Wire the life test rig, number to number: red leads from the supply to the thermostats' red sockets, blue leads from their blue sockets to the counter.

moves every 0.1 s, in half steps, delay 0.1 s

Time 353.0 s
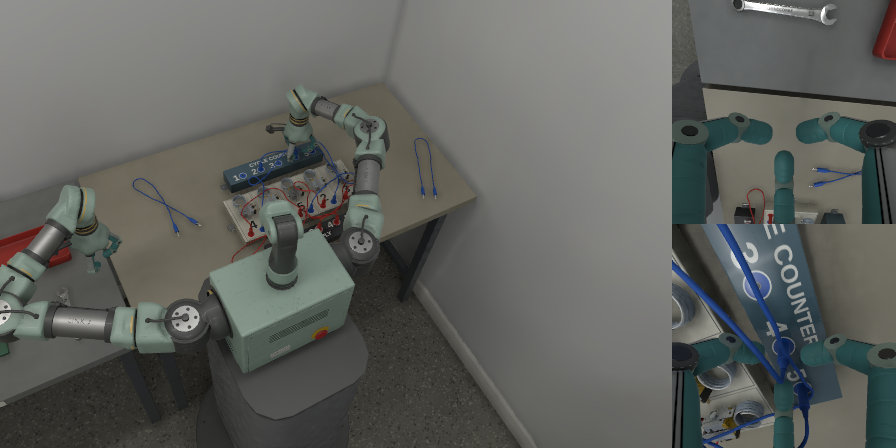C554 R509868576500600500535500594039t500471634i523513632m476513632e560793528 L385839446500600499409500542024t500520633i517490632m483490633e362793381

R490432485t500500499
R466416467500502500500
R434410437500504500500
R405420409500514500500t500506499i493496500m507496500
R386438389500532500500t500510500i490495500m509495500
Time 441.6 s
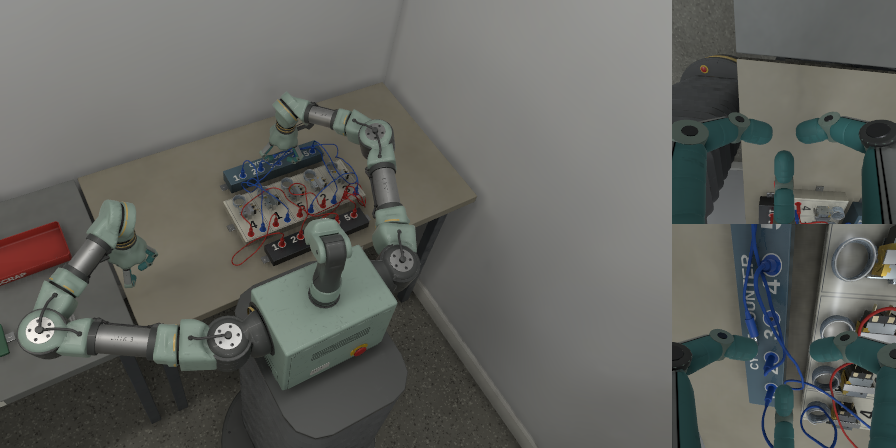C554 R497855560493599511509512401049t500467634i527517633m471517634e561786518 L409839438500600499409500542024t500520633i517490632m483490633e385794373

R499490465487406486500i494496500m510494500
R500490463488408489500t500505500i496497500m504497500
R502492469491430492500t500501499i499499499m501499499
R503494479495458497500t500503498i496498497m503499497
R503498490t500499500i499500500m501500500
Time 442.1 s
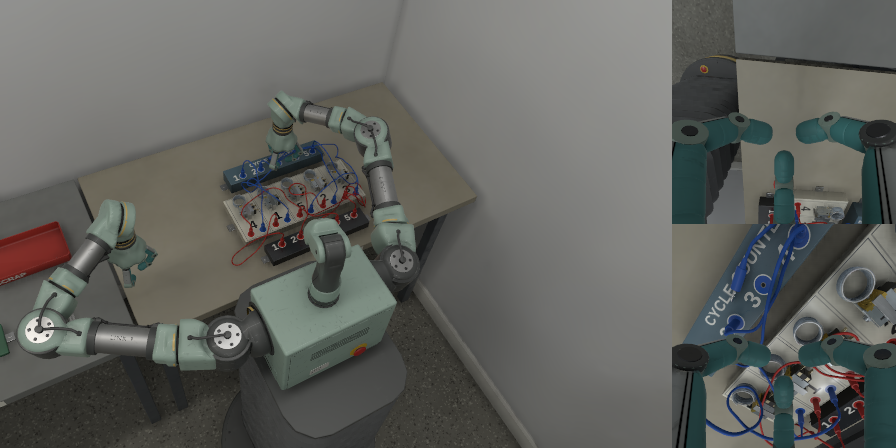C554 R497854552499600501567501426027t500479633i519511633m481510633e558783517 L409839438500600499409500543024t500520633i517490632m483490633e385794373

Rt500500499i497498499m503498499
Rt500502499i495497498m506497498
Rt500500501i501500501m499500501
Rt500502500i499499500m502499500
Rt500500501i503501502m497502502
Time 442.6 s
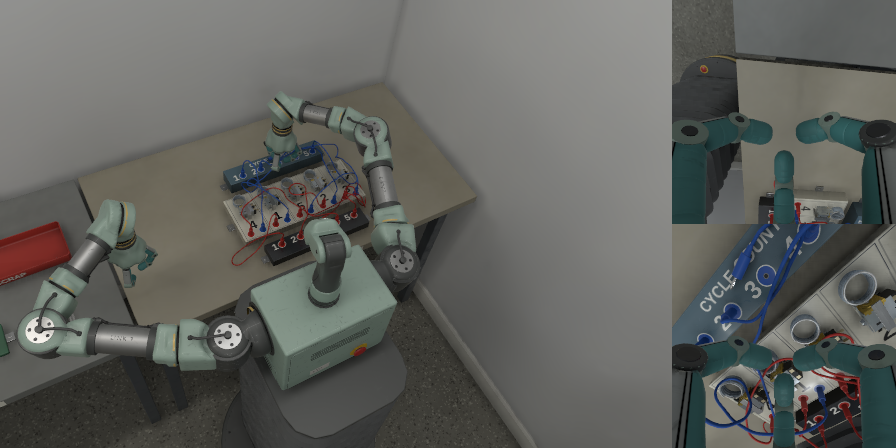C554 R497854551500600500573500431021t500480632i516509631m485509631e558783517 L409839438500600499409500542024t500520633i517490632m483490633e385794373

R501496498
R500496500
hold
hold
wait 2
B505500500
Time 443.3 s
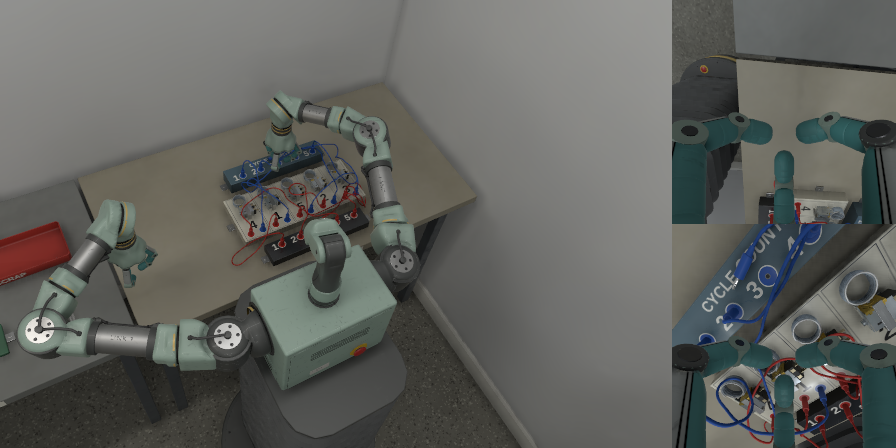C554 R496854552500600500573500431023t500480632i517510632m483510632e558783517 L409839438500600499409500542024t500520633i517490632m483490633e385794373

B515500500
B527501501
B535501501
R498506508 B538501501
B533501500
